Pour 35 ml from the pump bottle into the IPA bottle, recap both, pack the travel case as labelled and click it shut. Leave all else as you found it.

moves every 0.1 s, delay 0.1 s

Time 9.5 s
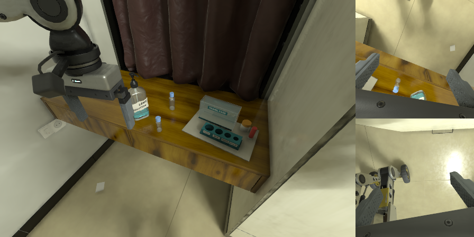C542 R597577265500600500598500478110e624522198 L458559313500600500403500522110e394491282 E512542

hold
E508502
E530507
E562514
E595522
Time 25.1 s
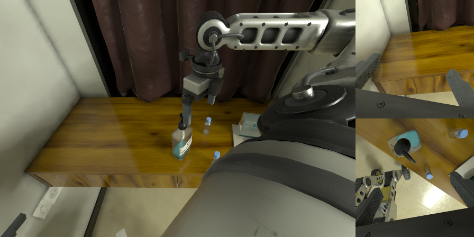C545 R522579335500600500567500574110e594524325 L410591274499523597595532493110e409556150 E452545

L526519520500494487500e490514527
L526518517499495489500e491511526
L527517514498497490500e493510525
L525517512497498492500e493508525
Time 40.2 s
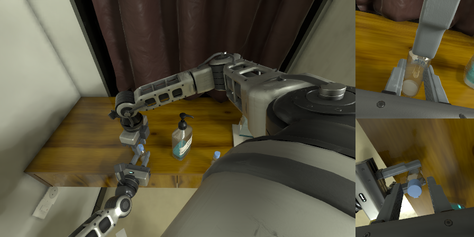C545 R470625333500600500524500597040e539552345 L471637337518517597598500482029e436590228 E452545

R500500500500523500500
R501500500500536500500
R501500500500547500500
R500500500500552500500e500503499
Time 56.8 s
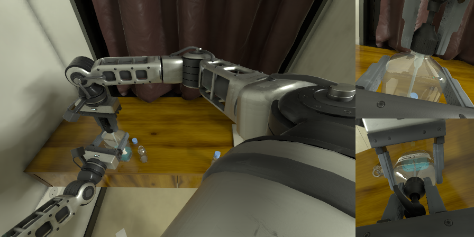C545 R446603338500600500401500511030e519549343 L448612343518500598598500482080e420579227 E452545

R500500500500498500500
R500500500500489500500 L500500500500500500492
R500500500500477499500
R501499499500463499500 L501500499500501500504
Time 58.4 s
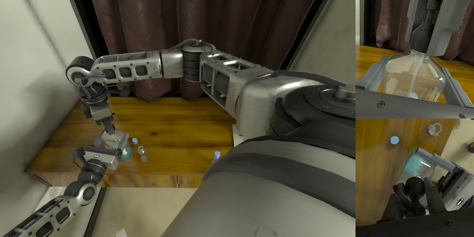C545 R447603338499600500559500419030e519544344 L448612343517500598598499483079e420579227 E452545

R500499499500449499500
R500500499500449500500
R500500500500448500500
R500499500500448499500
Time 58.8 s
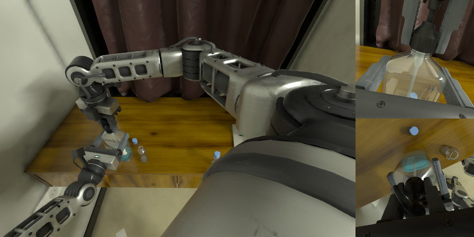C545 R446602338500600499599500483030e518543344 L448612342518500598598499482079e420579227 E452545

R500499500500449499500
R500499499500449500500
R500499499500448500500
R500499500500448499500
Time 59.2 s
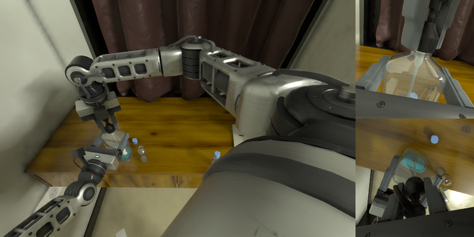C545 R446602338500600499583501556030e518542344 L448612342518500598598500482079e420579227 E452545

R500500500500450499500
R501500500501459500500
R501499500501471500500
R501499500500485499500
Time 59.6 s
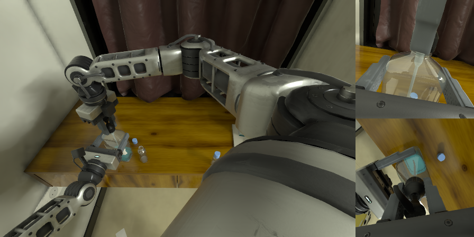C545 R446602337500600500531500595030e518542344 L448612342518500598598500482079e420579227 E452545

R500500500500495499500
hold
hold
hold
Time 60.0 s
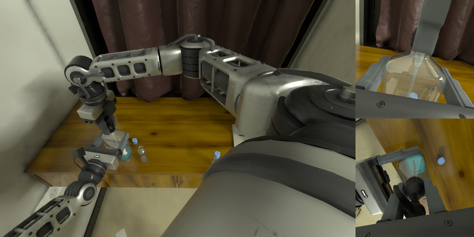C545 R446602338500600499523500597030e518541344 L448612342518500598598500482079e420579227 E452545

hold
L499500501
R501500499 L499500501500500500500
hold
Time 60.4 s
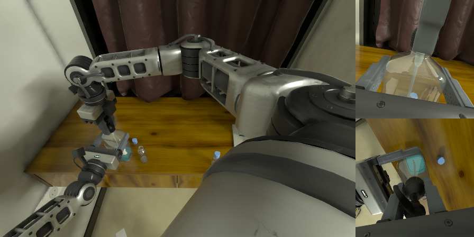C545 R446602338500600500523500597030e518541344 L448612343518500598598500482079e420579227 E452545

hold
hold
R501500500500499500540
R501500500500499500540
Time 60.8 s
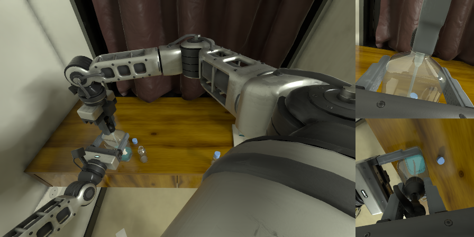C545 R446602338500600500523500597030e518541344 L448612343518499598598500482079e420579227 E452545

R501500500500500500540
R500500500500500500523
hold
hold
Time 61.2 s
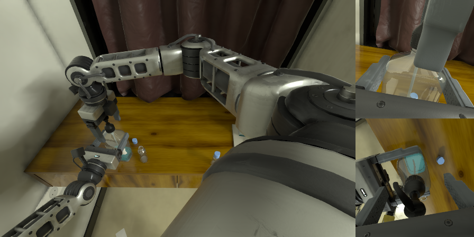C545 R447602338500600500522500598092e518541344 L447612343518500598598499482079e420579227 E452545

R500500499500506500500
R500500500500516500500
R500500500500529500500
R500500500500542500500e499498500
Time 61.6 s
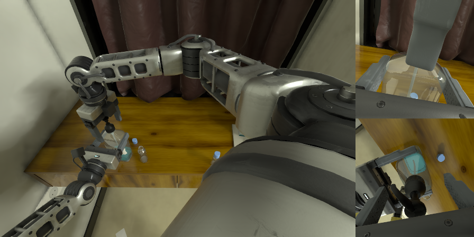C545 R447602338500600500538500593092e518542344 L447612343518500598598500482079e420579227 E452545

R500500500500549500500
R500500500500552500500
R500500500500552500500
R500500500500552500500
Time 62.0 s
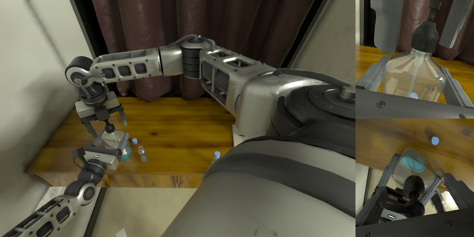C545 R447602338500600500590500544092e518542344 L447613343518500598598500482079e420579227 E452545

R500500500500552500500
R500500500500552500500
R500500500500552500500
R500500500500552500500
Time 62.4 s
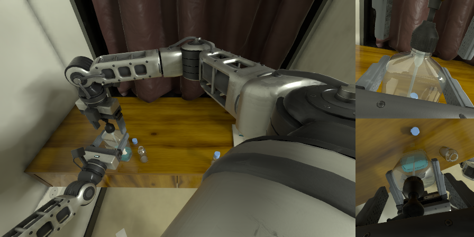C545 R447602337500600500595500468092e518543344 L447613343518500598598500482079e420579227 E452545

R500500500500552500500
R500500500500552500500
R500500500500552500500
R500500500500551500500
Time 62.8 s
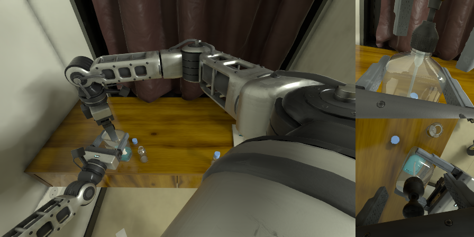C545 R447602337500600500545500411092e518544343 L447613343518500598598500482079e420579227 E452545

R500500500500551500500
R500500500500552500500
R500500500501552500500
R500500500501552500500e501501500
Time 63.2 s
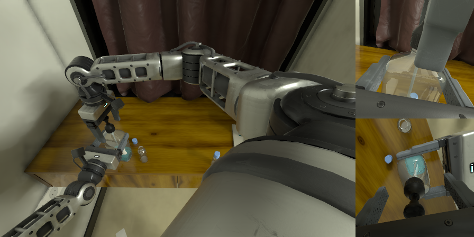C545 R447602338500600500470500404092e519546343 L447613343518500598598500482079e420579227 E452545

R500500500500552500500
R501500500500552500500
R500500500500552500500
R500500500500552500500
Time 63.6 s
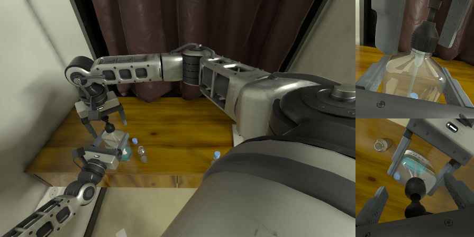C545 R447602337500600500412500453092e519547343 L447612343518500598598500482079e420579227 E452545

R500500500500552500500
R500500500500552500500
R500500499500551500500
R500500500500551500500
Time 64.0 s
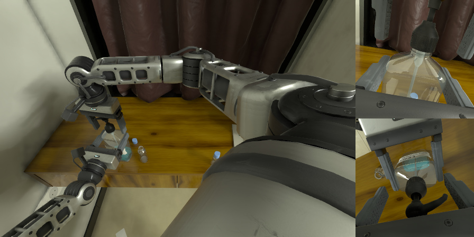C545 R447602338500600500404500528092e519549343 L447612343518500598598500482079e420579227 E452545

R500500500500546500500
R500500500500536500500e500500500
R500500500500523500500
R500500500500510500500
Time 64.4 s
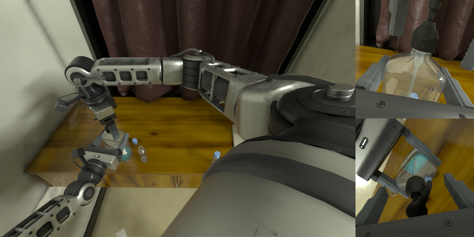C545 R447602337500600500437500578092e519550342 L447612343518500598598500482079e420579227 E452545

hold
hold
R500500500500500500460
R500500500500500500460
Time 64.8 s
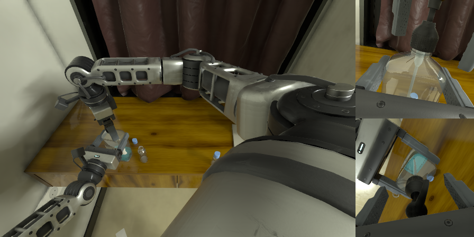C545 R447602337500600500441500581091e519550342 L447612343518500598598500482079e420579227 E452545

R500500500500500500460
R500500500500500500471
hold
hold
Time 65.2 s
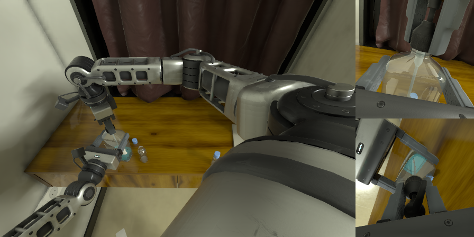C545 R447602338500600500441500581030e519550342 L448612343518500598598500482079e420579227 E452545

R500500499500498500500
R500500499500489500500
R500500499500478500490
R500500499499464500500
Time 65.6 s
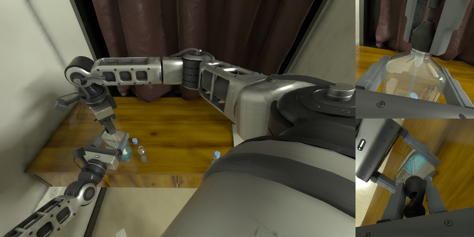C545 R447602338500600501433500574030e519550342 L448612343518499598598500482079e420579227 E452545

R500500499499454500500
R501500499500449500500
R501500499500448500500
R501500499499448499500
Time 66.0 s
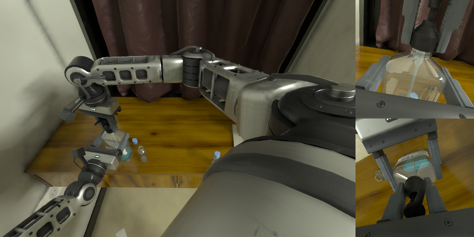C545 R447602338500600501401499516030e519548343 L448612343518499598598500482079e420579227 E452545

R501500499499448499500
R501500499499448500500
R501500499500448500500
R501500499500448499500
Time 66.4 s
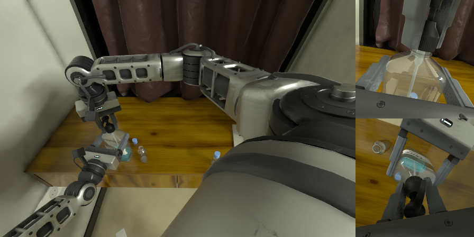C545 R447602338499600501418500443030e519547343 L448612343518500598598500482079e420579227 E452545

R501500499500448499500
R501500499499448499500
R501500500499448499500
R501500500500448499500
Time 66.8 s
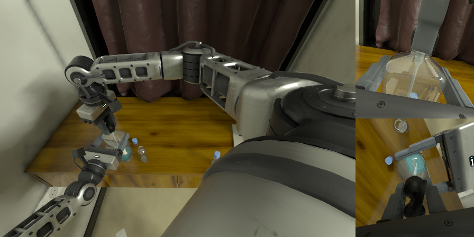C545 R446602338499600500480500402030e519545343 L448612343518500598598500482079e420579227 E452545

R501500499500449499500
R501500499500449499500
R501500500500448499500
R501500500500448499500
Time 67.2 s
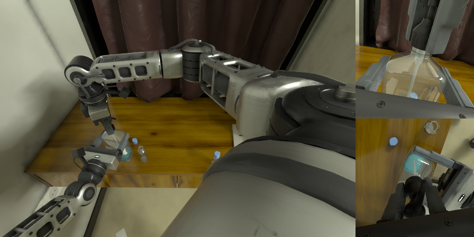C545 R446602337499600500553501415030e519544344 L448612343518499598598500482079e420579227 E452545

R501500500500448499500
R501500500500449500500
R501500500500449500500
R501500500500449499500
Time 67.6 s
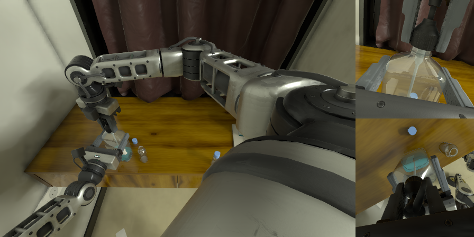C545 R446602337499600500597501476030e519543344 L448612343518500598598500482079e420579227 E452545

R501500500500449499500
R501500500500448500500
R501500500500450500500
R500500500500459499500
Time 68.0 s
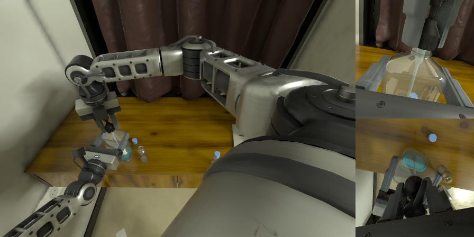C545 R447602338500600500587501550030e519542344 L448612343518500598598500482079e420579227 E452545

R500500500500471499500
R500498500500484500500
R501496500
hold
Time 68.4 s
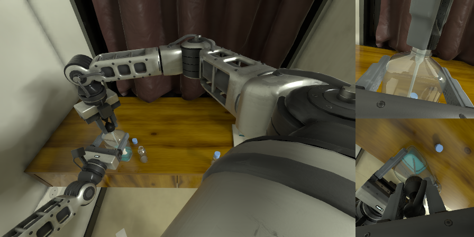C545 R447601338500600500563500578030e518542344 L448612343518500598598500482079e420579227 E452545

hold
hold
R500494500
R500487500
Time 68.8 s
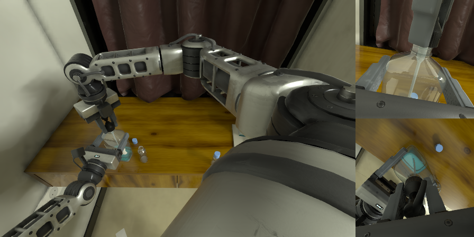C545 R447601337500600500563500577030e519541344 L448612343518500598598500482079e420579227 E452545

R500476500
R500466500
R500459500e498479501
R499456500e499477500
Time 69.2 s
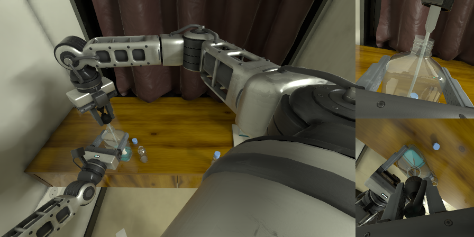C545 R447589337500600500563500577030e519537344 L447612343518500598598500482079e420579227 E452545

R499454500
R500454500
R500455500
R500456499
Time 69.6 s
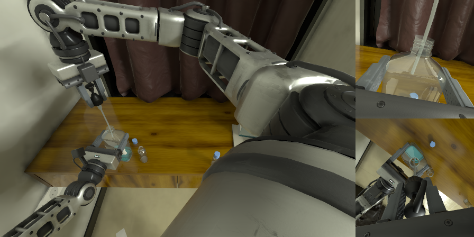C545 R447569337500600500563500577030e518528344 L447613343518500598598500482079e420579227 E452545

R500458500e498473495
R500462500e499467493 L500499500
R500472500e500474494 L499496501501500503500
R500483500e500485496 L497493501501500507500
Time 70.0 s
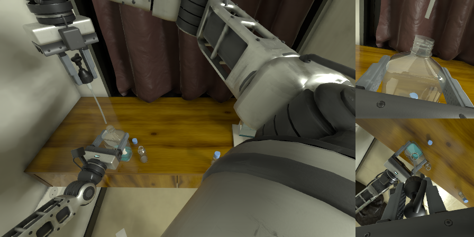C545 R447552337500600500563500577030e517516342 L448612343518500598598500482079e420579227 E452545

R500493500 L496489501502500512500
R500498500 L496487500503500516500
L498490500504500518500e495497499
L500496500504500518500e498498500
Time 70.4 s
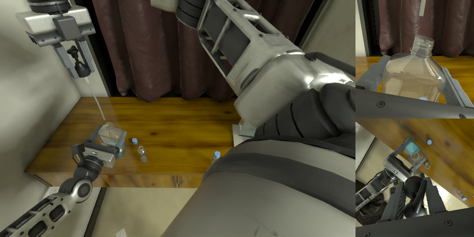C545 R447549337500600500563500577030e516512341 L446608343518500598596520483079e419578226 E452545

L502500500503500518500
L503502500503500518500
L504504499503500518500
L505505499503500518500
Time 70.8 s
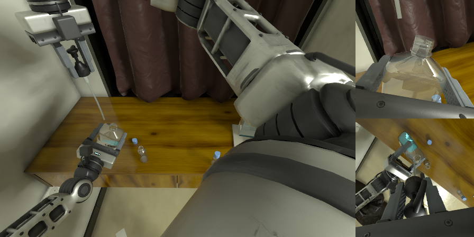C545 R447549337500600500563500577030e516512341 L447608343518499598587546485079e419579226 E452545

L507507499503500518500
L508508499503500518500
L508509498503500518500
L508510498503500518500
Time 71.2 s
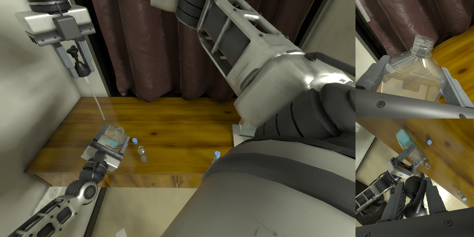C545 R447549337500600500563500577030e516512341 L450611343518500598571569487079e421581225 E452545

L509512498503500518500
L509513498503500518500
L508514498503500518500
L508513499503500518500
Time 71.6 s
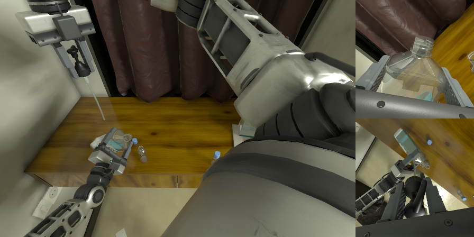C545 R447549337500600500563500577030e516512341 L453617342517500598550586491079e425584225 E452545

L508510499503501519500e506502503
L507505499503500519500e504502502
L505501499503500518500e504503499
L505500499503500517500e504504497
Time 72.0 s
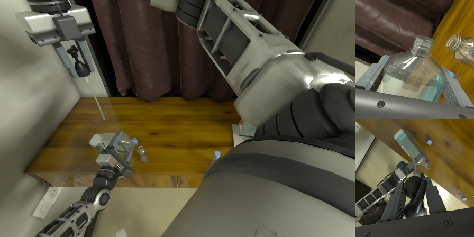C545 R447549337500600500563500577030e516512341 L456620341518500598525597495079e428586226 E452545

L503499499503500514500
L502499500502500510500
L501499500501500506500
hold
